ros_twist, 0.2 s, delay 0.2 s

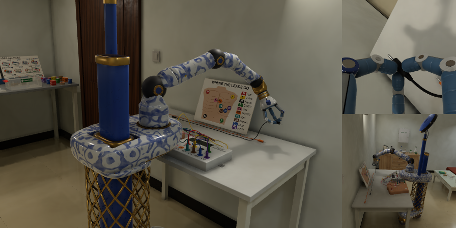R 650 -333 145, 2 -58 -81, -3 81 -58, 10, tips 0 -12 131, 13 6 132, -12 5 132. Base. Camera -836 -969 614, 69 66 -28, 70 -72 3

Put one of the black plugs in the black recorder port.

twist: {linear: {x: 0.000, y: 0.000, z: 0.000}, angular: {x: 0.00, y: 0.00, z: 0.00}}
gripper: {position: 0.000}
thumb: {thumb_x: 0.000, thumb_y: 0.000, thumb_z: 0.000}
index: {index_x: 0.000, index_y: 0.000, index_z: 0.000}
middle: {middle_x: 0.000, middle_y: 0.000, middle_z: 0.000}
cmd_vel: {linear: {x: 0.000, y: 0.219}, angular: {z: 0.00}}
